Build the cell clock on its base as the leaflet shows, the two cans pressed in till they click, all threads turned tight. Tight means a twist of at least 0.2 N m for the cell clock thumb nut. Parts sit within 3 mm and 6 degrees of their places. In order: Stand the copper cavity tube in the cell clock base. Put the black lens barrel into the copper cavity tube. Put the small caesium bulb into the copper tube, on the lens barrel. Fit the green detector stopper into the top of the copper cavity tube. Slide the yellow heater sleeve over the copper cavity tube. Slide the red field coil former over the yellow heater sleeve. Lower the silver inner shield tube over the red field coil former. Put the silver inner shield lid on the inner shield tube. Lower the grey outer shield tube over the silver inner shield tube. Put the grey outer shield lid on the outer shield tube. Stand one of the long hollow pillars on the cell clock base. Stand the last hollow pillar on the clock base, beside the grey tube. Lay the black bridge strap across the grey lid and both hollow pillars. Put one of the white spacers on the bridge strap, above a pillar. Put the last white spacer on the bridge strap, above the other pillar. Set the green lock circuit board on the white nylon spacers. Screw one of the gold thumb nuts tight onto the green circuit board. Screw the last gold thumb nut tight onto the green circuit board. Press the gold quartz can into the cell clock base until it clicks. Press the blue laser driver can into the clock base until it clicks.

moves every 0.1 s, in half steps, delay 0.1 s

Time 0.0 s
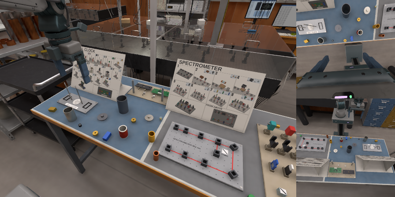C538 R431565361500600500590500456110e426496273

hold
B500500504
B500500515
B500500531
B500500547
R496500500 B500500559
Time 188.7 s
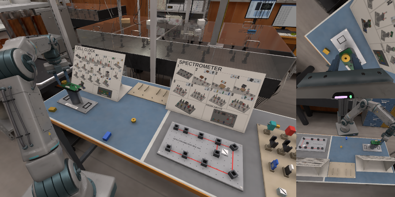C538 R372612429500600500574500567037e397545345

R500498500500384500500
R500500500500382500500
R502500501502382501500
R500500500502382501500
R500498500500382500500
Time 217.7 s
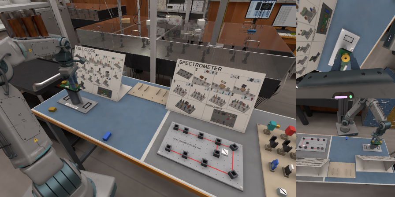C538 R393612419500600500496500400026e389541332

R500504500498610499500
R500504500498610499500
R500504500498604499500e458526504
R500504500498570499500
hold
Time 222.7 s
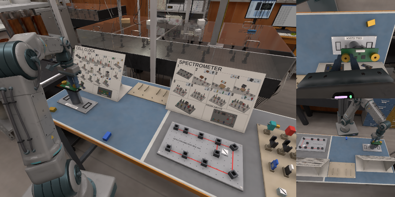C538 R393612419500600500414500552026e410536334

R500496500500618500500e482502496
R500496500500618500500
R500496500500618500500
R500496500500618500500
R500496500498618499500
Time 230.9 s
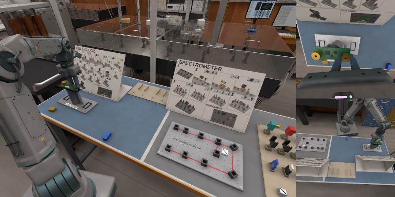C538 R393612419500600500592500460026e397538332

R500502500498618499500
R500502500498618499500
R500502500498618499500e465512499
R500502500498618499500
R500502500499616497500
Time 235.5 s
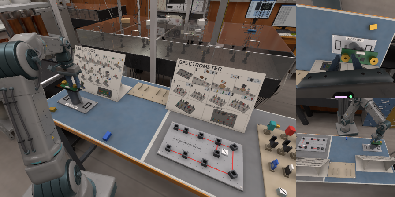C538 R392612419500600500403500524037e411536334

R500500500500512500479
R500500500500528500500
R500500500500564500500
R500500500499596502500
R500500500499614502500
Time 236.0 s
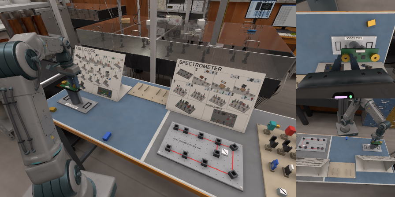C538 R393612419500600500415500552026e410536334

R500500500500618500500e481502498
R500500500498618499500
R500500500498618499500
R500500500498618499500
R500500500498618499500
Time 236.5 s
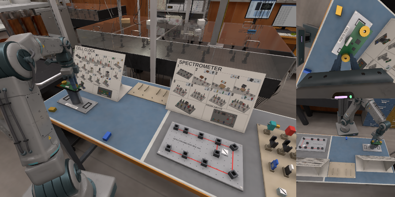C538 R393612419500600500491500600026e407537334

R500500500498618499500e479502497
R500500500498618499500
R500500500498618499500
R500500500500616500500
R500502500500618500500
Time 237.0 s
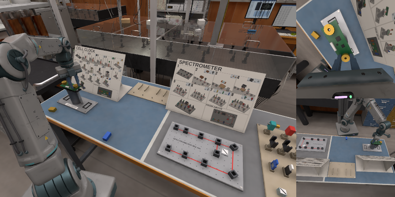C538 R393612419500600500581500559025e403537333

R500502500500618500500e475506497
R500502500498618499500
R500502500498618499500
R500502500500618500500
R500502500500618500500
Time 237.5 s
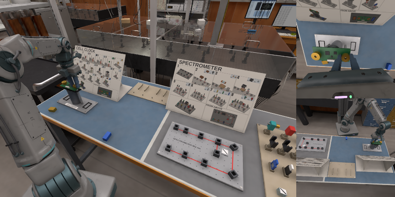C538 R393612419500600499587500451025e396539332

R500502500500618500500e470510499
R500502500498618499500
R500502500498618499500
R500502500498618499500
R500502500498616499500e462516502
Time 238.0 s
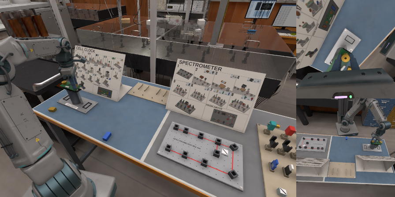C538 R393612419500600500512500401025e390541332

R500502500500616500500
R500502500498618499500
R500502500498610499500
R498502499498572499500
hold
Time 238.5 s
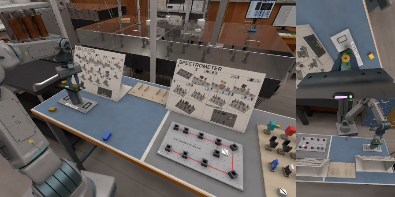C538 R393612419500600500422500437024e381545332

hold
R500502500500500500500
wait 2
R500502500500488500513
R500502500500472500500e504500502
R500502500500440500500
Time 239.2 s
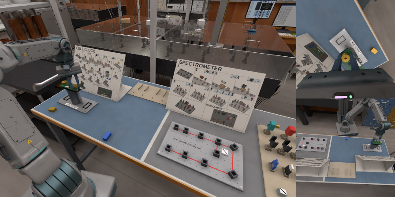C538 R392612419500600500417500444037e381545332

R502500501500410500500
R502498501502394501500
R500498500502392501500
R498498499502392501500
R500498500500392500500
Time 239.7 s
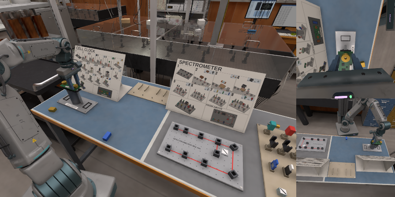C538 R392613419500600500475500403037e387542332

R503500499500390500500e524490500
R502500501502390501500
R500500500502392501500
R502500501500392500500
R501500498500392500500
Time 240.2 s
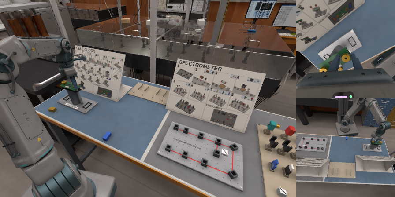C538 R392612419500600500572500430037e396539332

R500500500500392500500
R501498498502392501500
R500500500502390501500e515498501
R500500500500390500500
R500500500500392500500
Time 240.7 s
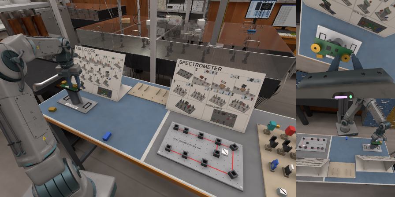C538 R393613419500600500598500519037e401538333

R502498501500392500500
R503500499502392501500
R498500499502392501500
R500500500500392500500
R500498500500390500500
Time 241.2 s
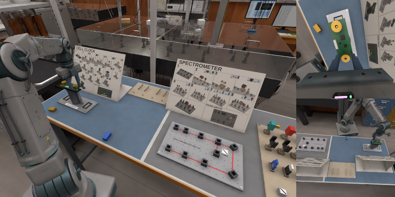C538 R392613419500600500541500591037e406537333

R500500500500390500500e508498502
R500500500500392500500
R500500500500398500500
R502500501500434500500
hold
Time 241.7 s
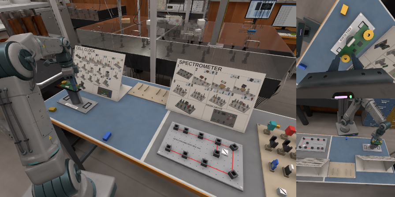C538 R392613419500600499459501591037e408537334

R498500499500496500500
hold
hold
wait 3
R503500499
hold
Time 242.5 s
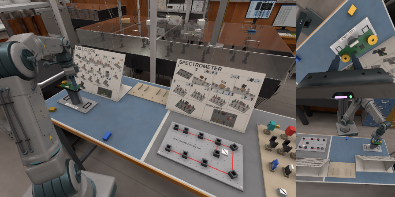C538 R392613419500600499448501586037e409536334

hold
hold
R500498500500512500479
R500496500500528500500
R500496500500562500500
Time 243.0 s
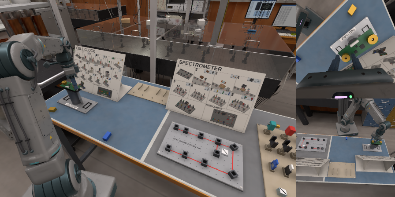C538 R393612419500600499451501587036e409536334

R501498498500594500500
R500498500500612500500
R500498500500614500500e480502495
R500498500500616500500
R500498500500616500500
